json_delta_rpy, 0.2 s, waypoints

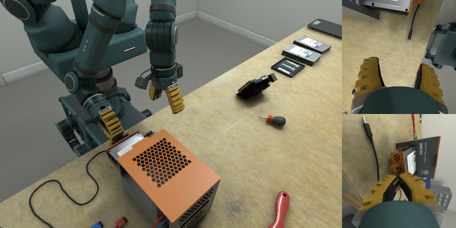R 507 -181 62, 91 0 -42, 42 0 91, 0. L 539 -24 112, 14 -3 -99, -99 1 -14, 71. Camera 921 -367 557, -52 50 -69, 67 74 3

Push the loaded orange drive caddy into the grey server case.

{"right": {"position": {"x": 15.3, "y": -0.1, "z": 4.0}}, "left": {"position": {"x": -0.1, "y": 0.0, "z": 0.0}, "grip": 0.80}}
